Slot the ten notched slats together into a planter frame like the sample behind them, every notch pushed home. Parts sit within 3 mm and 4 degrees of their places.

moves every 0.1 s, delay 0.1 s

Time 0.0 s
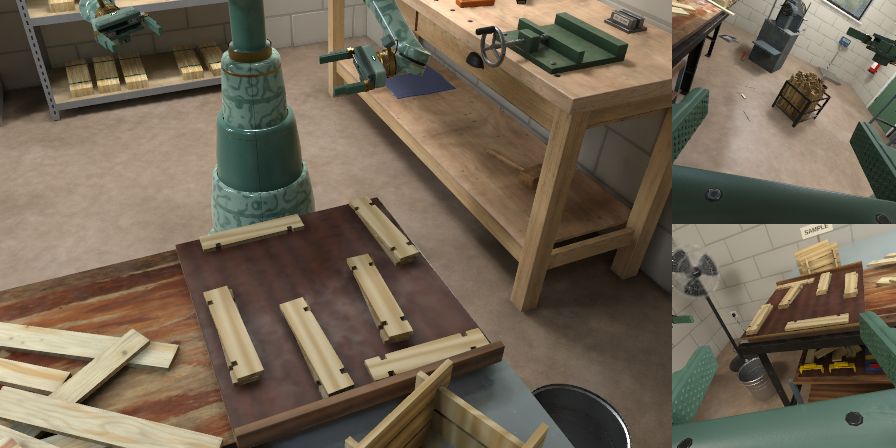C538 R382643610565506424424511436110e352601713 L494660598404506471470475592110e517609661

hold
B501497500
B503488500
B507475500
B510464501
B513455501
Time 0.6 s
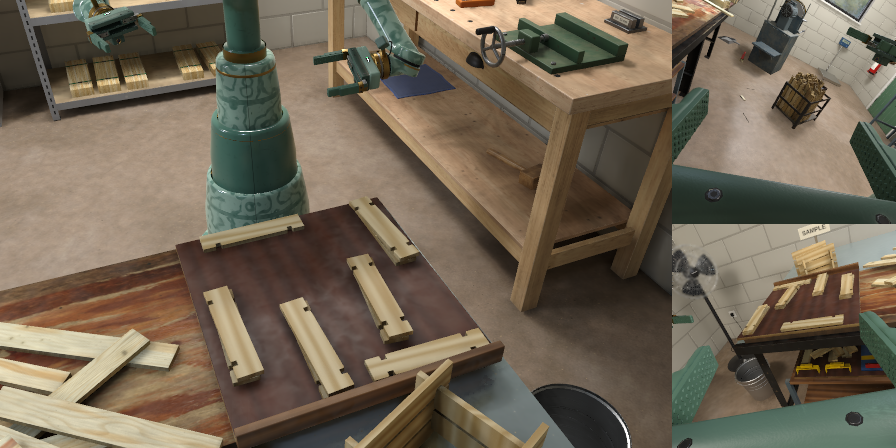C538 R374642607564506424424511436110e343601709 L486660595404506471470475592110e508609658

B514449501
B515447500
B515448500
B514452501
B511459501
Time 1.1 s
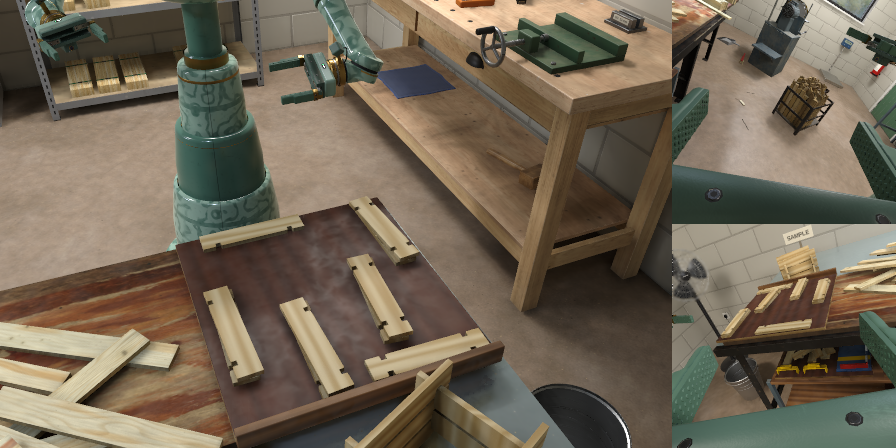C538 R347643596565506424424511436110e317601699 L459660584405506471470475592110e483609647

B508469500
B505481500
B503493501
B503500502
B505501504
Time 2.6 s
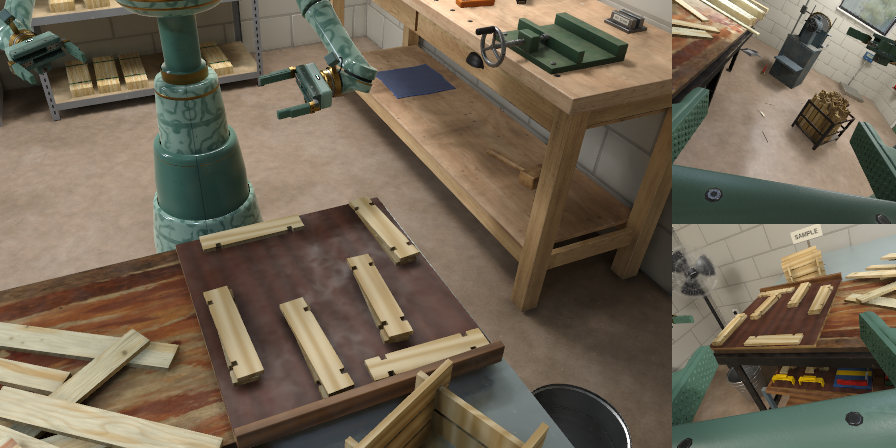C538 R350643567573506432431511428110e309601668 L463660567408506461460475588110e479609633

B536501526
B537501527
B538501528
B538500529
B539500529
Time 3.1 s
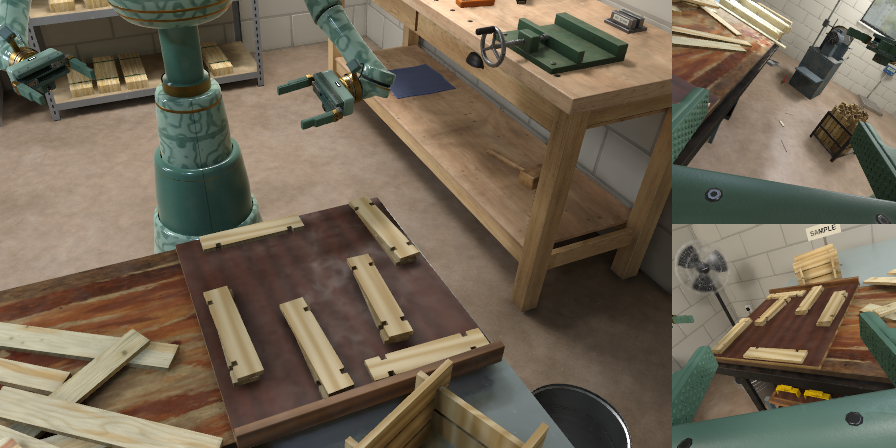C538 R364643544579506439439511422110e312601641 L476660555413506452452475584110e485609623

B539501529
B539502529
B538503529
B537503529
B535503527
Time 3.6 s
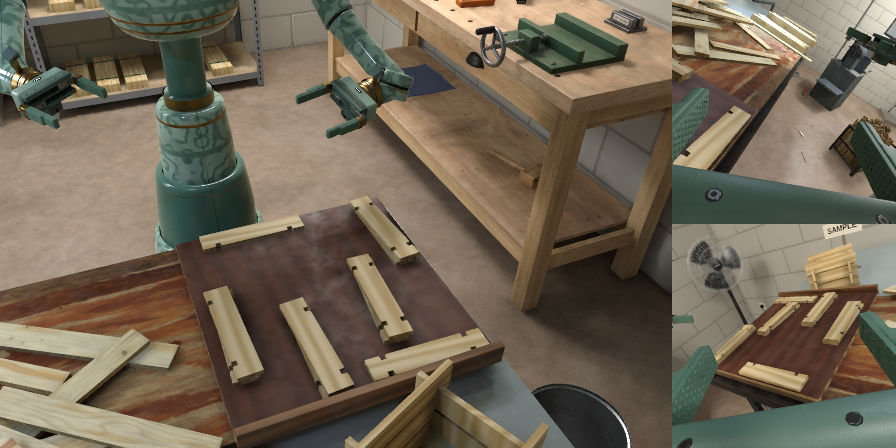C538 R378643521585506448447511416110e318601612 L488659544418507443443476579110e492609612

B534502525
B532501523
B530499521
L518519496502500502500 B527498519
L509528502 B524498517
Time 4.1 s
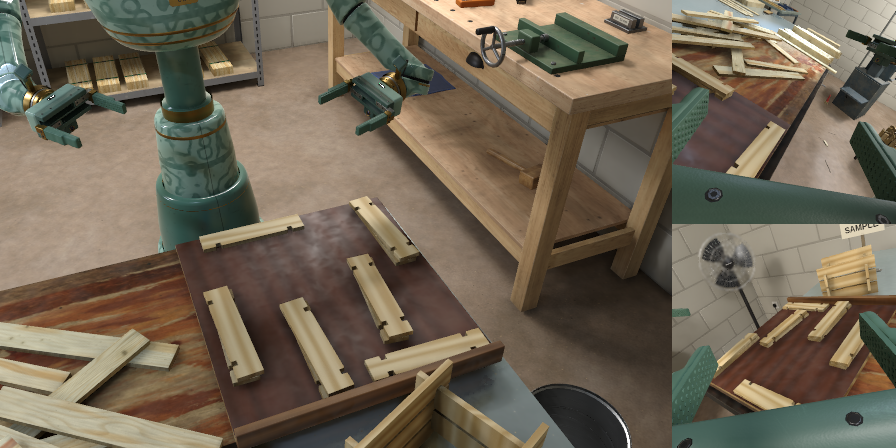C538 R394642504589505455455511411110e329602588 L503653535424508435435482574110e506605601

L499532505507499506500 B521499516
L490533509508499508500 B518499513
L488528508507499507500 B515499511
B511499508
B507499506
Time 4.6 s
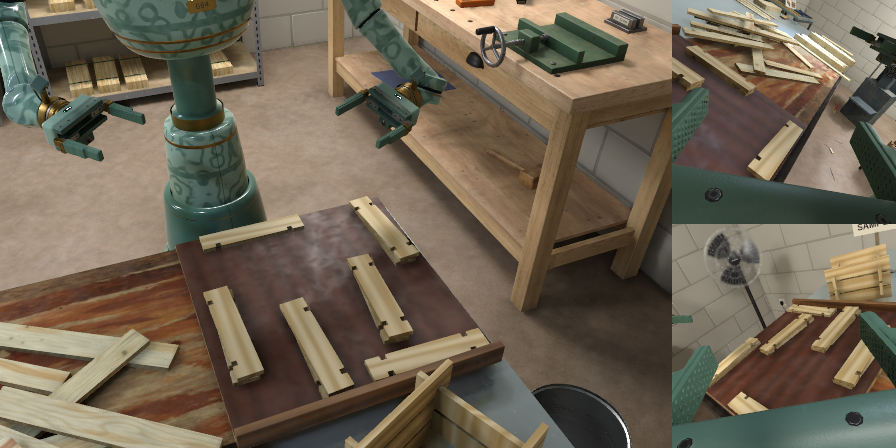C538 R405642493592506460460511409110e335602573 L510659532428508431431474568110e512605595

L505514500 B504499503
hold
hold
hold
hold
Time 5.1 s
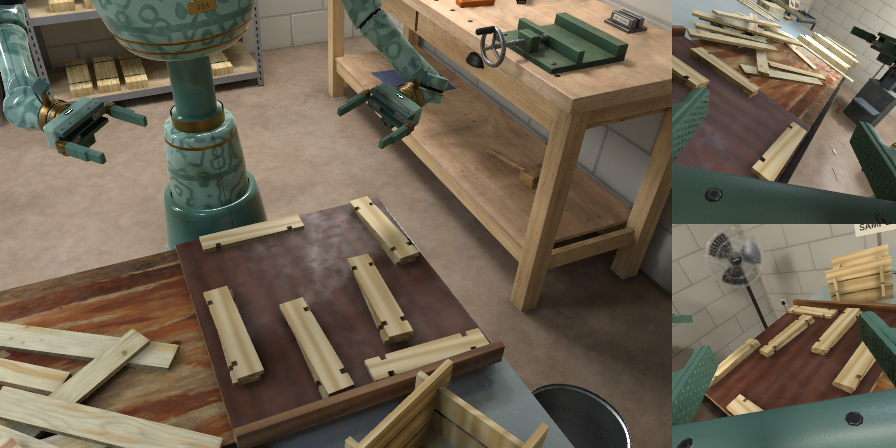C538 R406642493592506461460511409110e335602571 L512659532429509430431476568110e513604594

L501517500
hold
hold
hold
hold
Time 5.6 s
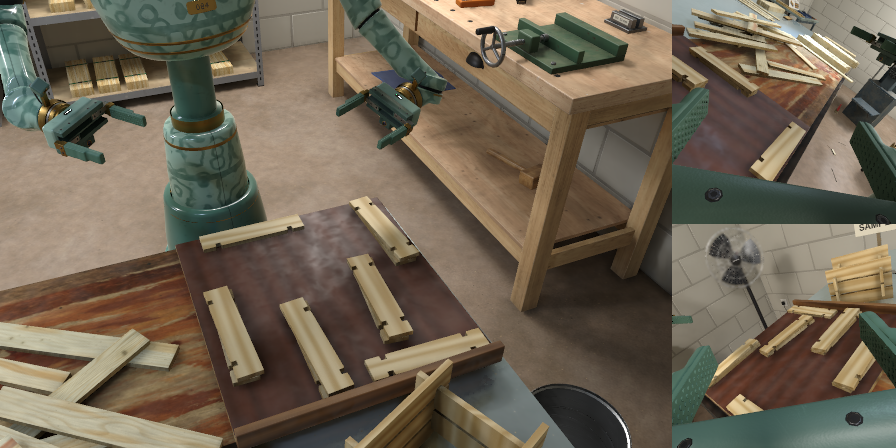C538 R406642493592506461460511409110e335602571 L511659532429509430431475568110e513604594

hold
R507497488500503499460 L501514496502502500460
R512494475500507498460 L500513491502504498460
R518491462500510498460 L498511486502507495460
R523488454501512497500 L499509481502509492486
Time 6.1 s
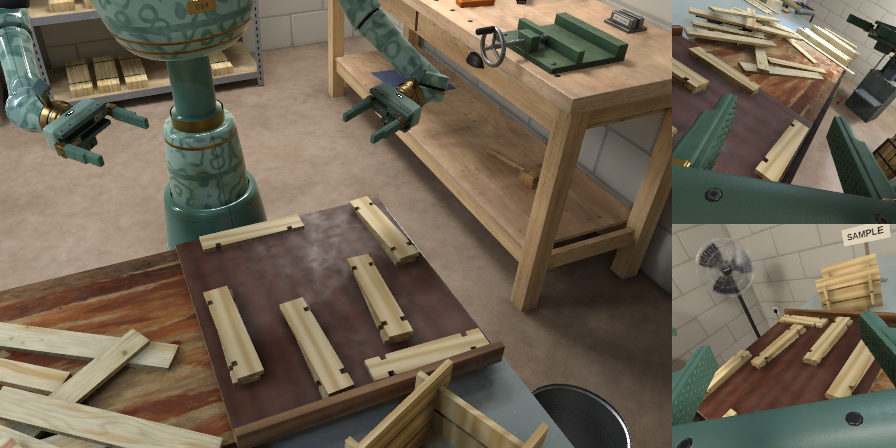C538 R409640483588503453453512413110e340605569 L511657528426513434433481572059e512605593

R527484447502514496500 L499507476502511490500
R528481444503515494500 L500504474501512489500
R530478444505515493460 L503501472500512486500
R531475447506515493466 L504499471500511485500
R532472450508514492500 L505495469500511483500
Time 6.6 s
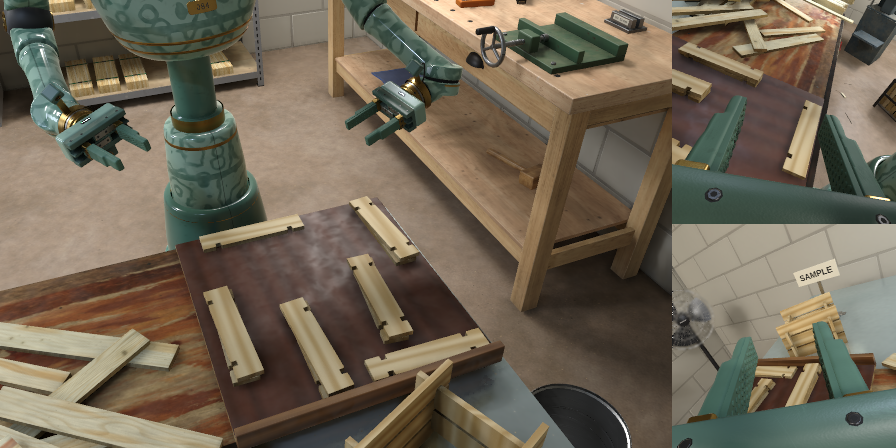C538 R423628456573498432434523428036e355613555 L510652514420532450446498584057e513601584

R534470452509512491500 L506491468500511482500
R536467455510510490500 L506488466499511480500
R537464459512509490500e483487435 L506486465498511479500
R538462465513506490500e487482435 L504485465498511478500
R540462470514504491500 L503483466498511477500
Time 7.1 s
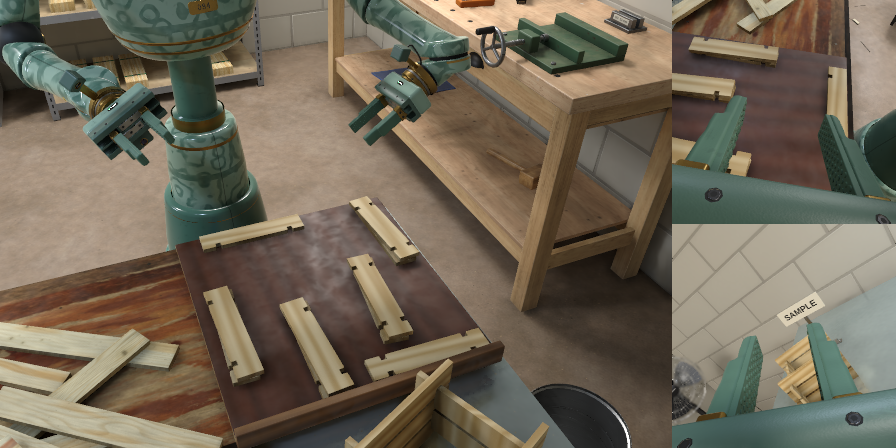C538 R440612436561499421430545445036e357612531 L510644500427557463464515592057e512597576

R542460475515501491500 L500482466498512476500
R543459480516499492500 L498480466497513475500
R543457485517497494500 L492478465496515473500
R541456490517494495500 L488476465496516472500
R537456496517492496500 L481475466495517472500
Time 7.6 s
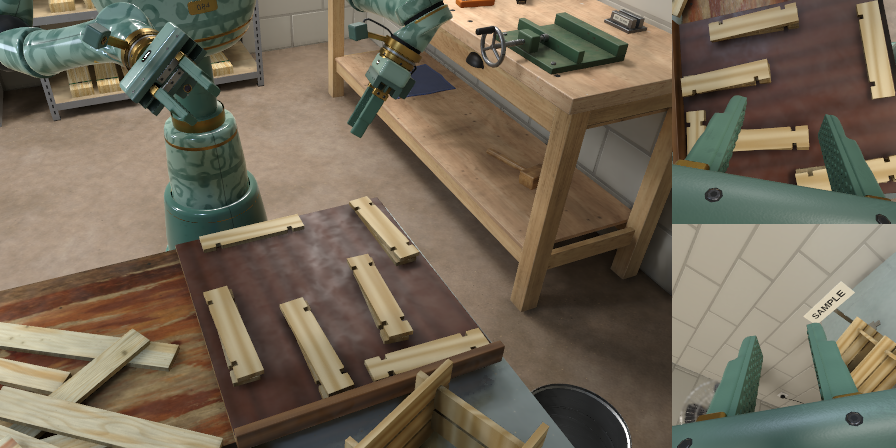C538 R461589426563512423438568460036e369601502 L506632483452584473498529596057e509591565

R533457501516491497500 L476474468494517472500
R528457507515490499500e494466470 L471474470493517472500
R525459511514489500500e492467474 L468474472493518473500
R522460516513488502500e489466476 L464474474492519474500
R519460519512487503500e488466478 L461474476491519474500
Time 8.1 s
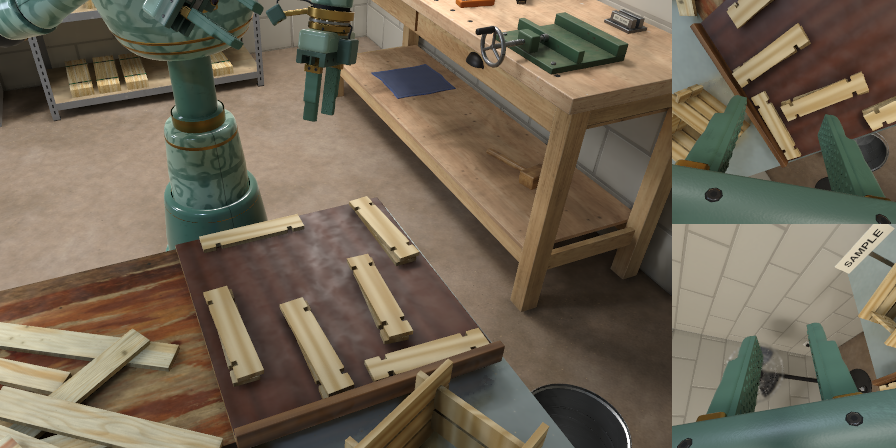C538 R476565429576529441446579469036e379584484 L490617468491595471543530585057e500585555

R516460524511486504500 L458474479490518475500
R514460528511486504500 L454473482490518476500
R511461531509486505500 L451473485489519476500e469484482
R508462533508485506500 L450474489489518477500e470483483
R505467533507486506500 L454477493489516480500e467485486
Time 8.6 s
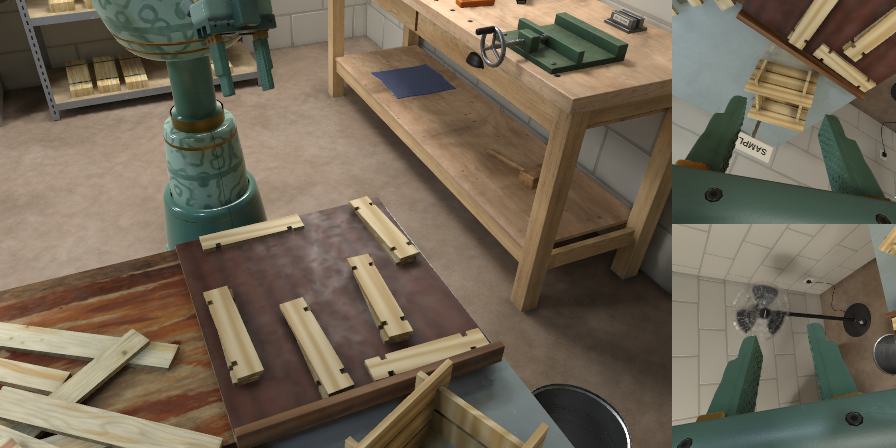C538 R481543444584544467447579470036e386564475 L465602459521585451579515559057e490581549

R502472530505488506500 L459481496490514484500e465487488
R502479523503490505500 L469486498492511488500
R502487516503493503500 L479491500495508492500
R503494507 L491497500
L499501499
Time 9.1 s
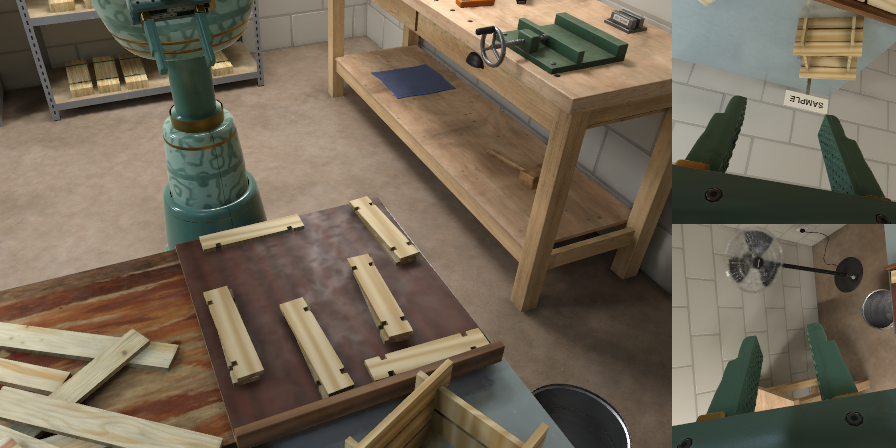C538 R480531458584552485446577465036e389550471 L446593458528570435591501540057e485578546

L503503499500500501500
hold
R504501498500500500500
R503501498
R502503497 L502504500
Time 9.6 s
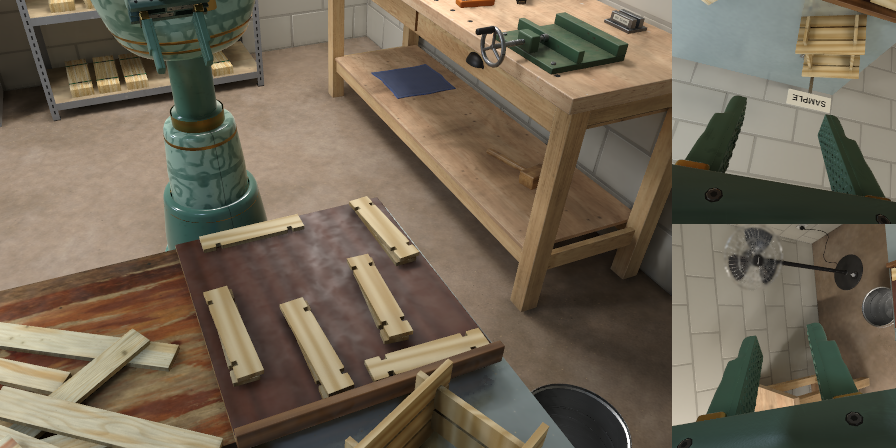C538 R481531458584553485446576465036e389550471 L446593457528570435592501540057e484577546

R502506497e470507496 L502507499e473502496
R503509497e470510495 L502511499e470509497
R504513497e470513496 L502514500e470513498
R504515497e470516496 L502516500e473513497
R504519498e470520496 L503520500e475514496
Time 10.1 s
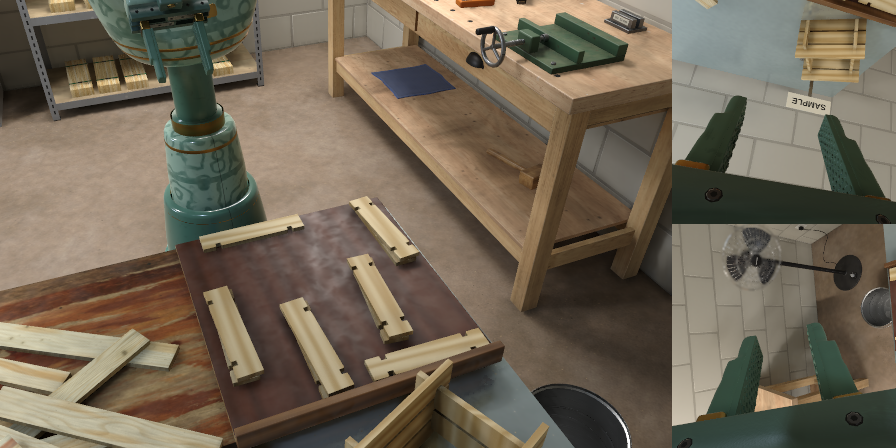C538 R480535458584553485446576465036e388552471 L446597457528570435592501540057e481583547

R504523498e469523496 L503524500e477515495
R504525497e469524496 L503526500e479515495
R503528497e468526496 L503529500e480515495
R503525498e469525496 L503526500e480514494
R503523498e471524496 L502524500e480514493
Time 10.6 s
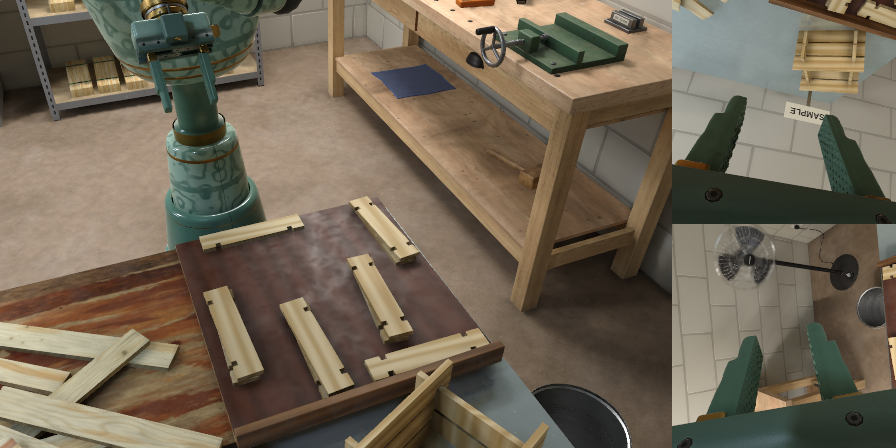C538 R481548458584553485446576465036e386562470 L446609457528570435591501540057e481595547

R503521497e472523496 L501522500e480514493
R503521497e472523496 L502522500e480514493
R503521498e472523496 L502523499e481514493
R503523498e472524496 L502524499e481515493
R503524498e473525496 L503525500e481516493
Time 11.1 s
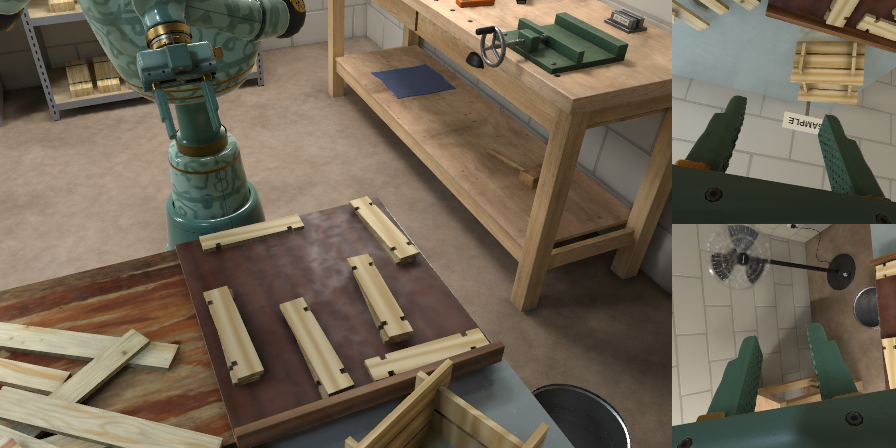C538 R481560458584553485446576465036e385575469 L446622457528570435591501540057e481609546

R504524498e473525496 L503524500e481516494
R504523498e473524496 L502524500e481515493
R503523498e473524496 L502524500e482515493
R502523498e473524496 L502524500e482515493
R503522498e473523496 L502523500501500500500e482515493
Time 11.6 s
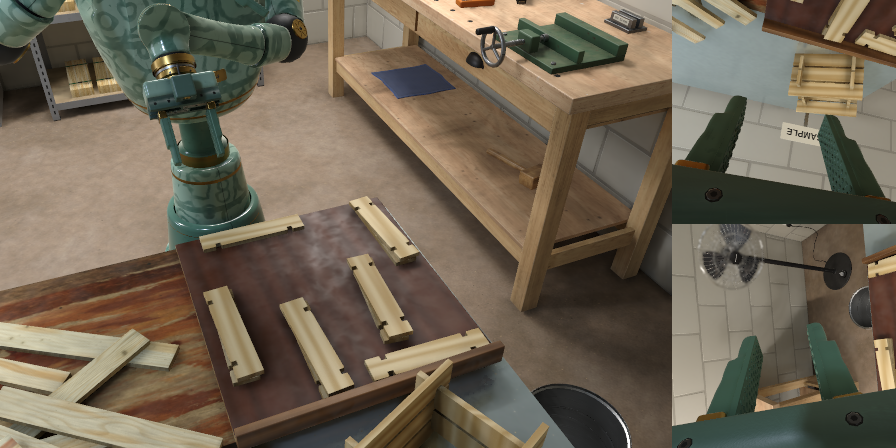C538 R481571458584553485446576465036e385586468 L446633457528570435591501540057e481621546

R503521498e474523496 L502522500e482515492
R503523498e474524496 L502524500e483516493
R503523498e474524496 L502524499e483516493
R503523498e475524496 L502523499e483516493
R503522498501499500500e475523495 L502522500e484516493
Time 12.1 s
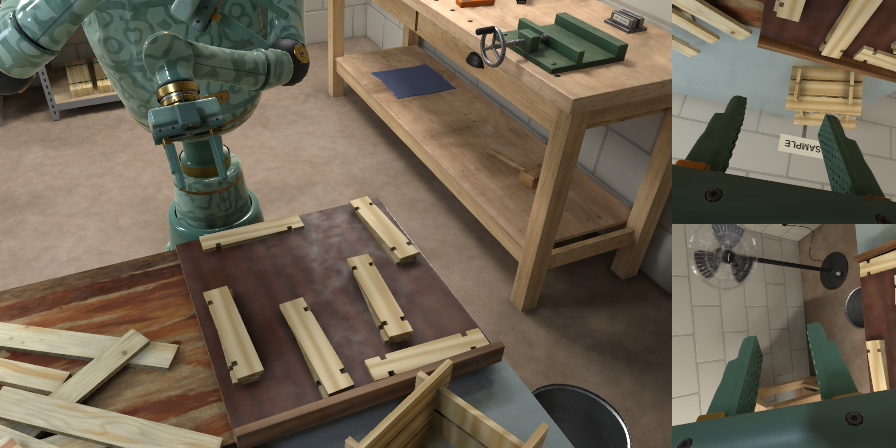C538 R481582458584553485446576465036e384595466 L446644457528571435592501540057e481631545

R503521498e475523495 L502522500e484517493
R503523498e475524495 L502524500e484518493
R503525498e475525495 L502525500e485518493
R503524498e475524495 L502524500e485517493
R503522498e476523495 L502523499e485517492
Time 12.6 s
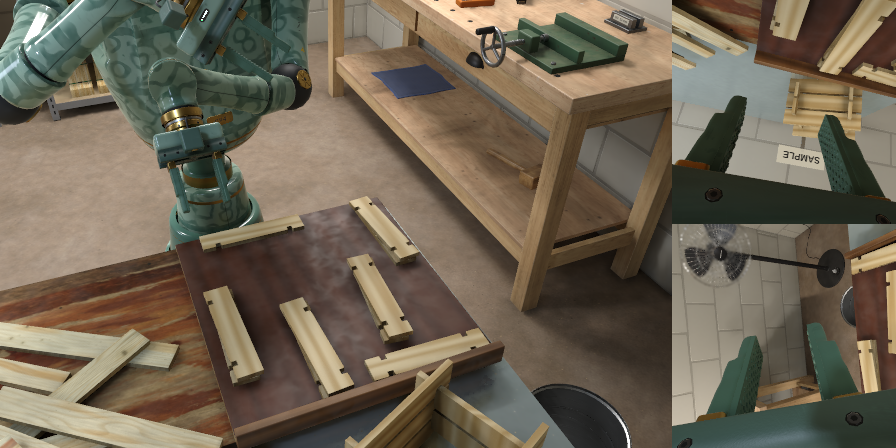C538 R481594458584553486446576465036e384608464 L446656457528571435591501540057e482646543

R503524498e476525495 L502525499e485518492
R503524498e476524495 L502525500e485518492
R503523498e476523495 L502524500e486518492
R503522499e477523495 L502523500e486518492
R502524499e477524495 L502525500e486518492
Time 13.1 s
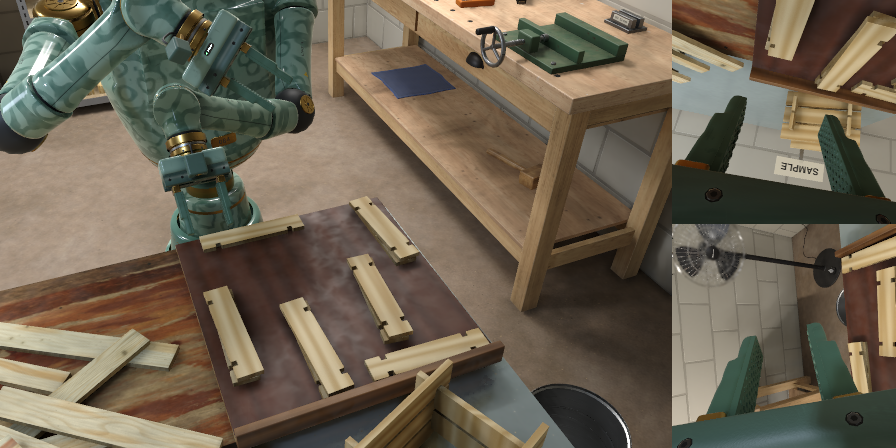C538 R481605457584553486446576465036e383617461 L446667457528571435592501540057e483656542

R502523498e476523495 L501524500e486517492
R503522499e477522495 L501522500e487517491
R503523499e478523494 L501523500e487518491
R502524499e477524494 L502525500e488519491
R502523498e477523494 L502524499e488519491
